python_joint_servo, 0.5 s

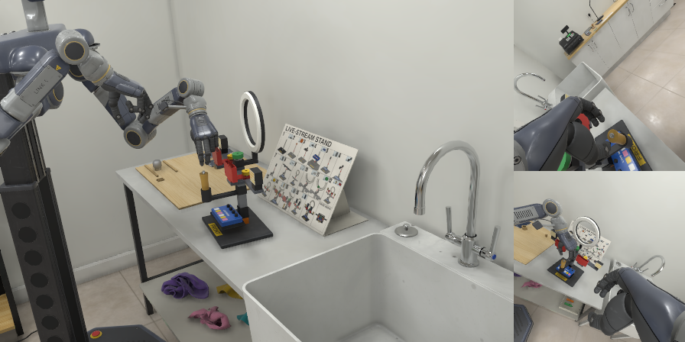R joints 94 82 -51 110 109 -93 -1, 348 -331 494, -7 16 -98, 91 42 0, 35, tips 15 22 124, 23 71 126, 7 72 126, -10 41 66, -21 39 60. L joints -10 36 -15 86 35 -91 -35, 482 -49 273, 0 -1 -100, -33 94 -1, 35, tips 15 -21 124, 24 -71 125, 6 -72 125, -10 -40 66, -22 -39 60. Torso joints 742. Base. Camera 678 -1646 828, -1 93 -36, 100 -1 -8
right.servo_j([1.640, 1.423, -0.886, 1.923, 1.911, -1.630, -0.017])
right.gripper.move(0.035)
right.move_thumb(0.015, 0.022, 0.124)
right.move_index(0.023, 0.071, 0.126)
right.move_middle(0.007, 0.072, 0.126)
right.move_ring(-0.010, 0.041, 0.066)
right.move_little(-0.021, 0.039, 0.060)
left.servo_j([-0.181, 0.631, -0.268, 1.503, 0.605, -1.592, -0.619])
left.gripper.move(0.035)
left.move_thumb(0.015, -0.021, 0.124)
left.move_index(0.024, -0.071, 0.125)
left.move_middle(0.006, -0.072, 0.125)
left.move_ring(-0.010, -0.040, 0.066)
left.move_little(-0.022, -0.039, 0.060)
torso.move(0.742)
base.move(0.000, 0.000, 0.000)

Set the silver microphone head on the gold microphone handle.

right.servo_j([1.641, 1.422, -0.887, 1.925, 1.910, -1.629, -0.018])
right.move_ring(-0.010, 0.041, 0.065)
left.servo_j([0.003, 0.680, -0.547, 1.501, 0.735, -1.515, -0.523])
left.move_thumb(0.015, -0.022, 0.124)
left.move_middle(0.006, -0.071, 0.125)
left.move_little(-0.021, -0.039, 0.060)
